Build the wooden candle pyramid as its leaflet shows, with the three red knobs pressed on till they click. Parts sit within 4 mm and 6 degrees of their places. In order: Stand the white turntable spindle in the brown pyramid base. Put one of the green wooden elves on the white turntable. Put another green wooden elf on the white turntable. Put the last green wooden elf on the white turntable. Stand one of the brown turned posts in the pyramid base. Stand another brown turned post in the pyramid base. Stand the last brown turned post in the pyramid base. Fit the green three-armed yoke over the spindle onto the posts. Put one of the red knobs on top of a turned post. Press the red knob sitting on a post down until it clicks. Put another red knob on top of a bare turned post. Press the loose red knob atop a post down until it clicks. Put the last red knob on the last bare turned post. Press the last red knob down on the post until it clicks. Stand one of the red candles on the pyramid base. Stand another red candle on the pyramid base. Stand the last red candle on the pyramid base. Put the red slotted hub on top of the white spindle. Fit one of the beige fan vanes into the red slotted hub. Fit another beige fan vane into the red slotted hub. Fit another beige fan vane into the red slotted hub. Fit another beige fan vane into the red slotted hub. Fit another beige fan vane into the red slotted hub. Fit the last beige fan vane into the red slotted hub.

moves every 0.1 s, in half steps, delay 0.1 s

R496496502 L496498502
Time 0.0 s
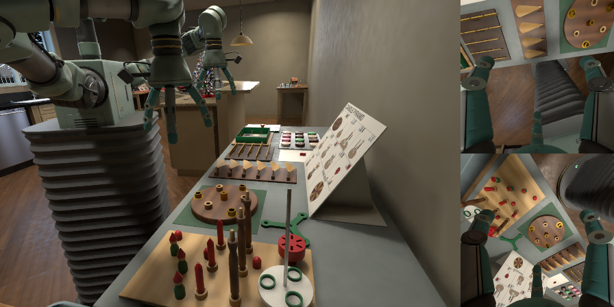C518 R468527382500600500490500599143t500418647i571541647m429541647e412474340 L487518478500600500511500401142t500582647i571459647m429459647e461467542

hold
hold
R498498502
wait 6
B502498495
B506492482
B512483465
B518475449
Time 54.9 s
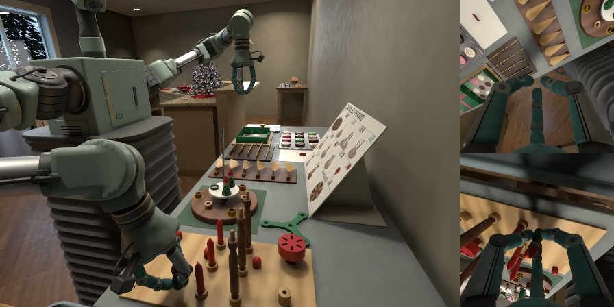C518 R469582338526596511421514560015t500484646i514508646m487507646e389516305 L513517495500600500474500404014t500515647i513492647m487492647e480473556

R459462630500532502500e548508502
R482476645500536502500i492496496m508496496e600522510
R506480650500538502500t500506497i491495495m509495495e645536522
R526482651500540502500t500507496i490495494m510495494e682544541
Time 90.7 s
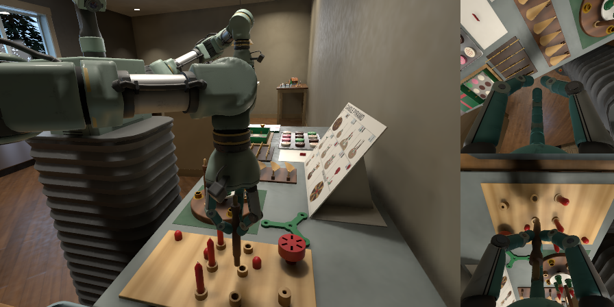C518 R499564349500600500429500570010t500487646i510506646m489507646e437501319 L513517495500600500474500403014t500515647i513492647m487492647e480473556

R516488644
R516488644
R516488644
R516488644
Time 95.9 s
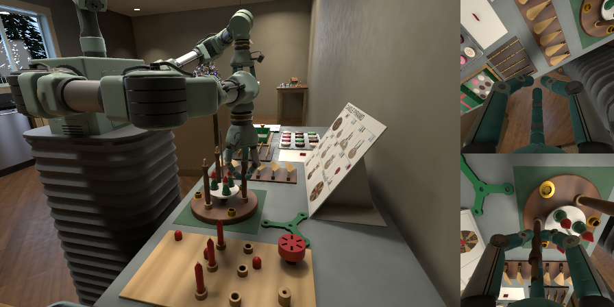C518 R507569410501600499429501571014t500484646i512507646m487508646e468507352 L513518495500600500474500403014t500515647i513492647m487492647e480473556

R496490500t500492500i508505500m493504500
R498474500t500485500i514508500m487507500
R498454500t500488500
R498424498
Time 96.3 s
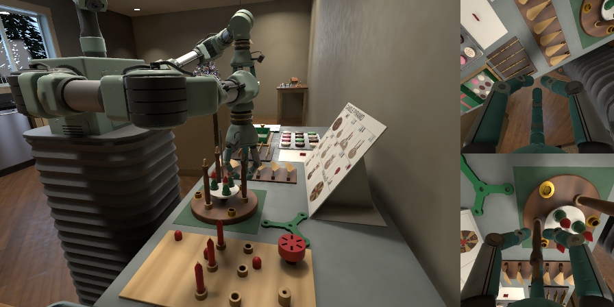C518 R507568410501600499429501571034t500474646i521512646m479512646e468506352 L513518495500600500474500404014t500515647i513492647m487492647e480473556

R500402496
R511400484500496500500
R527422469500490500500
R546476450500478502500
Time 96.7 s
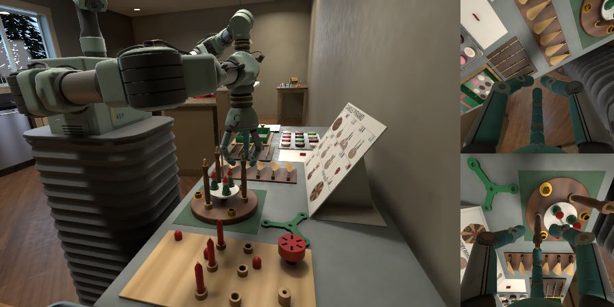C518 R508554409501600499428501570045t500469646i526516646m474515646e467496351 L513518495500600500474500404014t500515647i513492647m487492647e480473556

R564530438500466502500
R571572427500456502500
R575592425502452500500
R573598425502450500500
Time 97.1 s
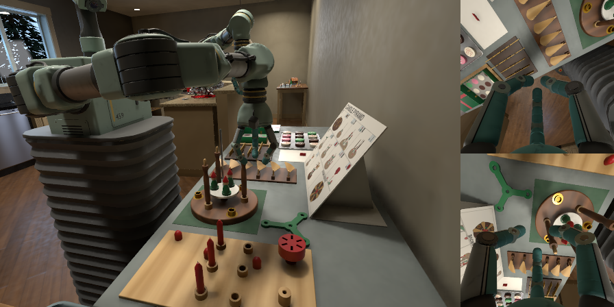C518 R517558400500600499417500556046t500469646i526516646m474515646e467498351 L513518495500600500474500403014t500515647i513492647m487492647e480473556

R571600427500452498500
R567600431500456498500
R562598436500464498500
R548592448500476498500
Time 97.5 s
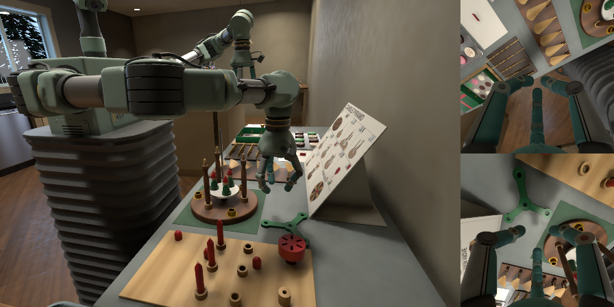C518 R529574389499600500406499534046t500469646i526516646m474515646e469507354 L513518495500600500474500404014t500515647i513492647m487492647e480473556

R535580463
R517560479
R508540490
R500522496
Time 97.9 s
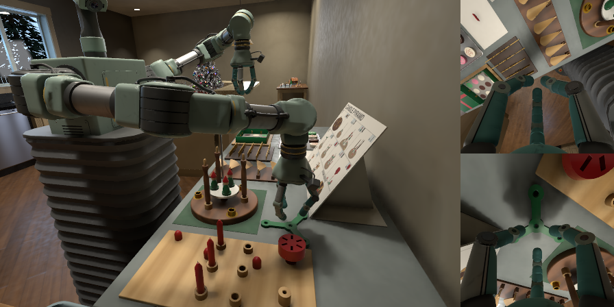C518 R535586384500600500404499526046t500469646i526516646m474515646e470514358 L513518495500600500474500404014t500515647i513492647m487492647e480473556

hold
hold
hold
hold
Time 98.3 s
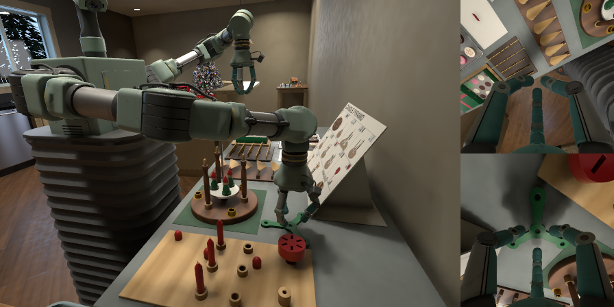C518 R535589383500600500404500526046t500469646i526516646m474515646e470515358 L513518495500600500474500404014t500515647i513492647m487492647e480473556

hold
hold
hold
hold
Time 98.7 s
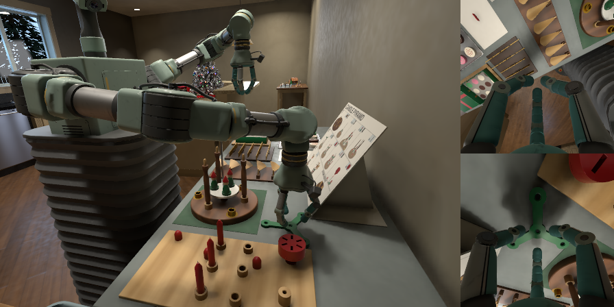C518 R535589383500600500404500526046t500469646i526516646m474515646e470515358 L513518495500600500474500403014t500515647i513492647m487492647e480473556

hold
hold
hold
R496510498
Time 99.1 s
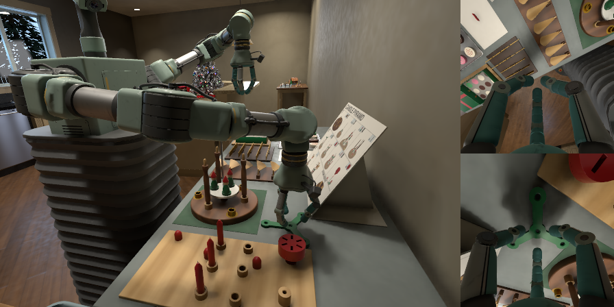C518 R535589383500600500404500526046t500469646i526516646m474515646e470515358 L513518495500600500474500404014t500515647i513492647m487492647e480473556

R494520500
R494530500
R496528500
hold
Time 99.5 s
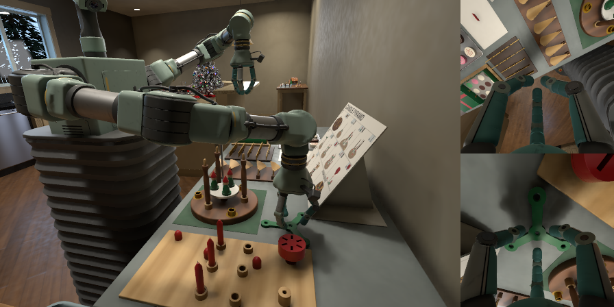C518 R535592383500600500404500526046t500469646i526516646m474515646e470518359 L513518495500600500474500404014t500515647i513492647m487492647e480473556

hold
R496502498
hold
R496498498
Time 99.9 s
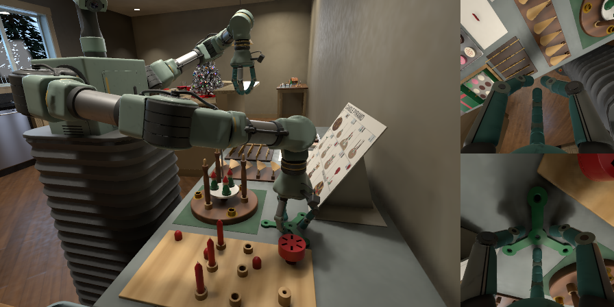C518 R535594384500600500404500526046t500469646i526516646m474515646e470519359 L513518495500600500474500404014t500515647i513492647m487492647e480473556

hold
hold
hold
hold
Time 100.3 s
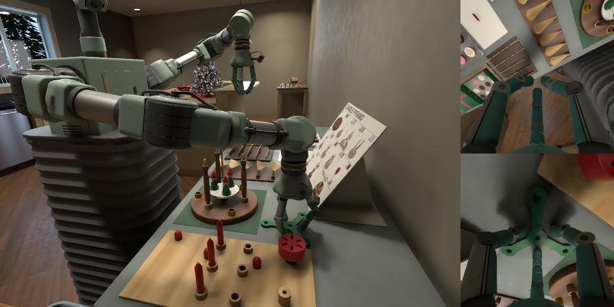C518 R535594383500600500404500526046t500469646i526516646m474515646e470519359 L513518495500600500474500404014t500515647i513492647m487492647e480473556

hold
hold
hold
hold
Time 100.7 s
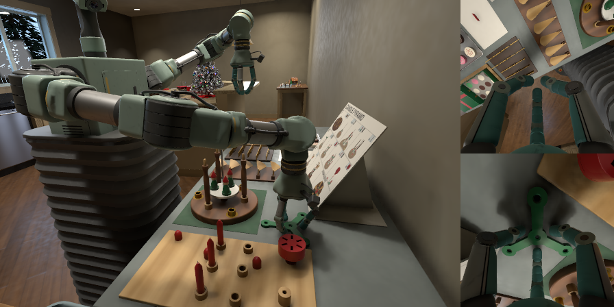C518 R535594383500600500404500526046t500469646i526516646m474515646e470519359 L513518495500600500474500403014t500515647i513492647m487492647e480473556

Rt500505500i497498500m503498500
hold
Ri497498500
Rt500505500i497498500m503498500
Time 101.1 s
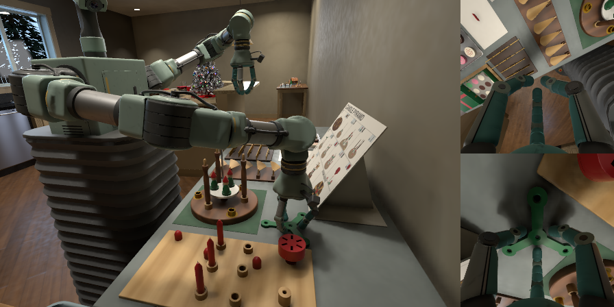C518 R535594383500600500404500526039t500473646i524514646m476514646e470519359 L513518495500600500474500404014t500515647i513492647m487492647e480473556

Ri497498500m503498500
Rt500504500i497498500m503498500
Rt500505500i497498500m503498500
Ri496498500m503498500
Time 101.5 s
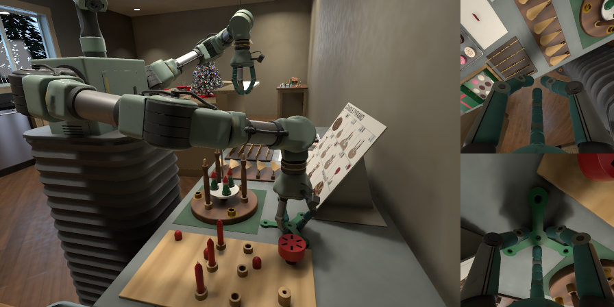C518 R535594383500600500404500526032t500478647i521512646m479512646e470519359 L513518495500600500474500404014t500515647i513492647m487492647e480473556

Rt500501500i499499500m501500500
Rt500505497i493496497m507496497
Rt500510495i487492493m513493494
Rt500512494i484491492m516491492
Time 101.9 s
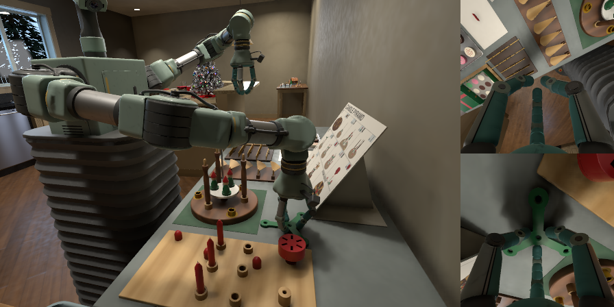C518 R535594383500600500404500526028t500480646i520512646m480511646e470518359 L513518495500600500474500404014t500515647i513492647m487492647e480473556

Rt500505498i492496497m508496497
R496500498t500502499i493497497
R496498498t500503499i492496497m508497497
R496494498t500504498i491496496m509496496
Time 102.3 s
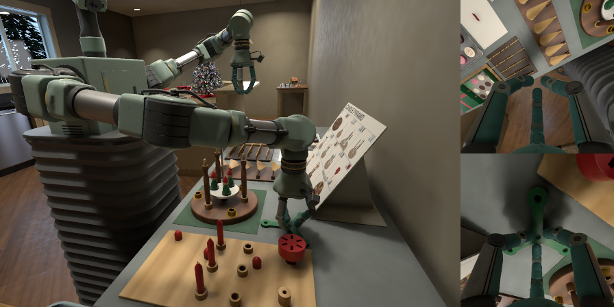C518 R535593383500600500404500526021t500484644i517509645m483509645e470518359 L513518495500600500474500403014t500515647i513492647m487492647e480473556

R494488498t500505498i490495495m510495495
R488472498t500506498i489495495m511495495
R474452499500496500500t500507497i488494494m512494494
R452430500500490500500t500508497i487494494m513494494
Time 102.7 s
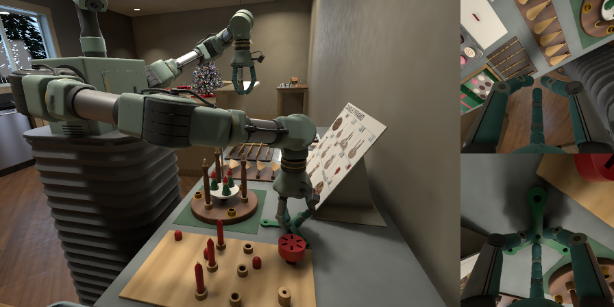C518 R535592383500600500404500527021t500484644i517509645m483509645e470516357 L513518495500600500474500404014t500515647i513492647m487492647e480473556

R430414501500480500500
R412406501500468500500
R402402500500458500500
R398402500500454502500
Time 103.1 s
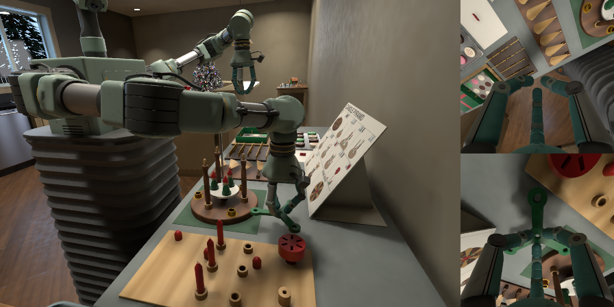C518 R525579384501600500401501516020t500485645i517508645m483509645e464507345 L513518495500600500474500404014t500515647i513492647m487492647e480473556

R398400500500452502500
R396400502500450502500
R398400506502450502500
R398400510502450500500
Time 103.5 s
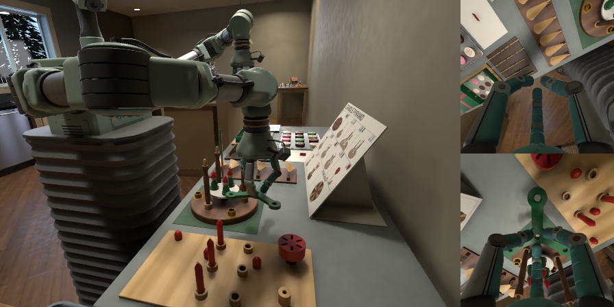C518 R509564384500600500401500490020t500485645i517508645m483509645e456495336 L513518495500600500474500403014t500515647i513492647m487492647e480473556

R400398514500450502500
R405396522500450500500
R411396533500450502500
R424398551500450502500
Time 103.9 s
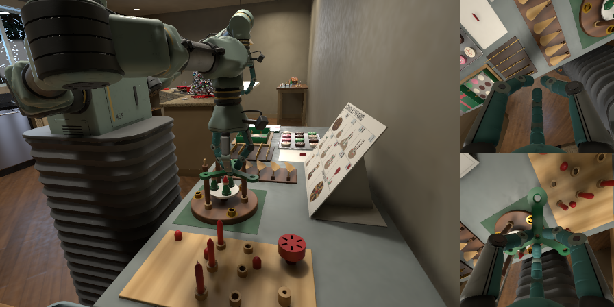C518 R494548386501600500407501463020t500485645i517508645m483509645e449485331 L513518495500600500474500403014t500515647i513492647m487492647e480473556

R439404568500452502500
R461418584500454502500
R481434591500458500500
R495452584500464500500
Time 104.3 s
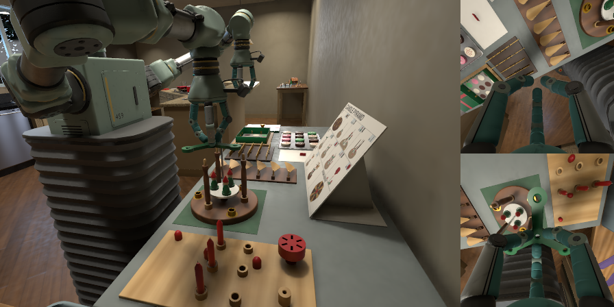C518 R485534396500600500420500441020t500485645i517508645m483509645e451475337 L513517495500600500474500403014t500515647i513492647m487492647e480473556

R503466570500474500500
R502476552
R501484538
R499490528
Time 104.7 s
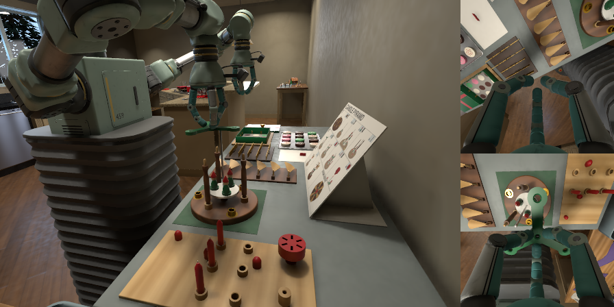C518 R486529408500600500429500430020t500485645i517508645m483509645e455471345 L513518495500600500474500404014t500515647i513492647m487492647e480473556

R499494520
R499498514
R498500508
hold
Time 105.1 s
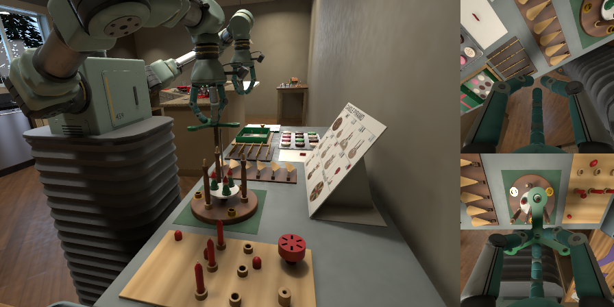C518 R486528411500600500429500430020t500485645i517508645m483509645e457471347 L513518495500600500474500404014t500515647i513492647m487492647e480473556

hold
hold
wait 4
R512504508500498500500
R525508515
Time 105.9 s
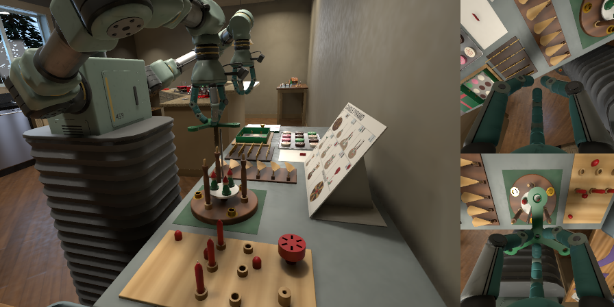C518 R486528411500600500429500430020t500485645i517508645m483509645e457471347 L513518495500600500474500404014t500515647i513492647m487492647e480473556

R531512521
R529512519
R516512511
R508514506
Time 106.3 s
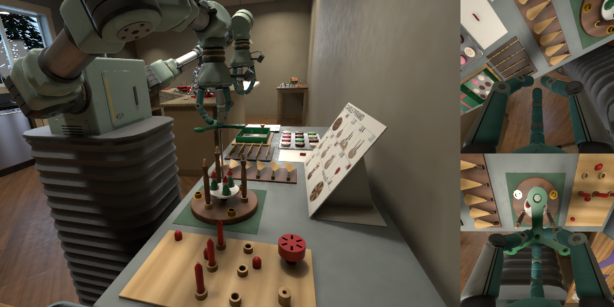C518 R491531414500600500429500429020t500485645i517508645m483509645e460472351 L513518495500600500474500403014t500515647i513492647m487492647e480473556

R500518500
R498522498
R496534500e512534496
R496546500
